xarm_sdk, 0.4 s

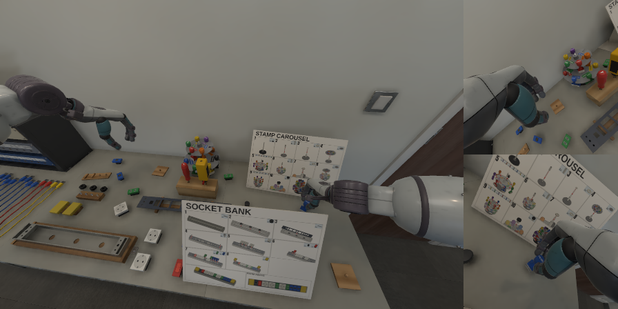R 556 -331 855, -1 1 -100, 98 -17 -1, 17, tips 21 36 154, 34 74 155, 9 73 155. L 689 432 1085, 0 0 -100, -94 33 0, 36, tips 21 -30 153, 34 -86 155, 9 -86 155. Base. Head 0 42. Camera 196 0 1457, 74 0 -67, 0 -100 0
right.set_servo_cartesian([556.3, -331.4, 854.9, -179.6, -0.5, 80.0])
right.set_gripper_position(121)
right.move_thumb(21.0, 36.5, 153.6)
right.move_index(34.4, 74.1, 155.2)
right.move_middle(9.1, 73.5, 154.7)
left.set_servo_cartesian([689.2, 431.9, 1084.5, -179.9, -0.1, -109.2])
left.set_gripper_position(255)
left.move_thumb(21.2, -29.7, 153.2)
left.move_index(33.6, -85.7, 154.9)
left.move_middle(8.8, -85.8, 154.8)
base.move(0.0, 0.0, 0.0)
head.move(0.0, 42.1)

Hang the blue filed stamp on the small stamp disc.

right.set_servo_cartesian([558.2, -329.4, 879.0, -179.6, -0.5, 80.0])
right.set_gripper_position(8)
right.move_thumb(21.5, 46.3, 151.2)
right.move_index(33.7, 69.3, 153.9)
right.move_middle(8.8, 71.1, 153.4)
left.set_servo_cartesian([689.1, 431.8, 1084.5, -179.9, -0.1, -109.2])
left.set_gripper_position(258)
left.move_thumb(21.5, -29.6, 153.3)
left.move_index(33.0, -86.3, 154.6)
left.move_middle(8.7, -85.3, 154.8)
base.move(-0.1, 0.2, 0.0)
